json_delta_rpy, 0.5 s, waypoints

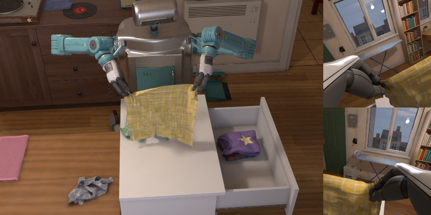R 608 -115 520, 20 56 -80, 98 -11 17, 0, tips 13 42 126, 21 49 125, 4 52 126. L 607 149 522, 21 -36 -91, -98 -8 -19, 0, tips 14 -39 125, 22 -48 125, 4 -49 125. Base. Camera 1986 -29 1600, -76 2 -65, 5 100 -2

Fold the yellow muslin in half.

{"right": {"position": {"x": 0.0, "y": -0.1, "z": 0.1}, "rotation": {"roll": 0.4, "pitch": 0.0, "yaw": 0.7}, "thumb": {"thumb_x": 2.8, "thumb_y": 11.3, "thumb_z": -3.1}, "index": {"index_x": -0.9, "index_y": -6.0, "index_z": -2.1}, "middle": {"middle_x": 0.3, "middle_y": -3.3, "middle_z": -1.3}}, "left": {"position": {"x": 0.0, "y": 0.0, "z": -0.1}, "rotation": {"roll": -0.8, "pitch": 0.3, "yaw": 0.1}, "thumb": {"thumb_x": 2.1, "thumb_y": -16.7, "thumb_z": -5.6}, "index": {"index_x": -1.9, "index_y": 8.5, "index_z": -3.8}, "middle": {"middle_x": -0.3, "middle_y": 2.3, "middle_z": -1.7}}, "base": {"forward": -0.7, "left": -0.1, "turn_left": 0.0}}
